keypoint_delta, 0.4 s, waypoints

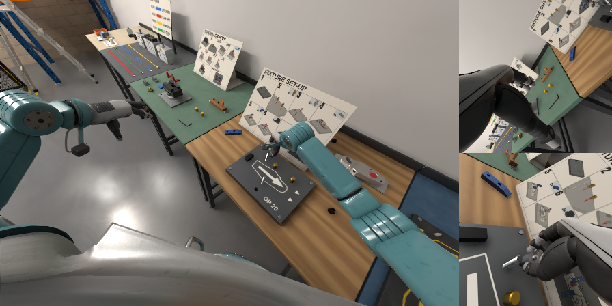R 190 514 421, 0 100 0, 7 0 100, 16, tips 15 31 124, 24 61 125, 6 62 125. L -311 334 380, -8 91 40, -66 25 -71, 96, tips 15 12 123, 21 -106 124, 4 -106 125. Base. Camera 576, 0 78 62, 100 0 0

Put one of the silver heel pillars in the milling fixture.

R500502499501501515499501485t501516495i498491497m500492497 L500500500 B500500500
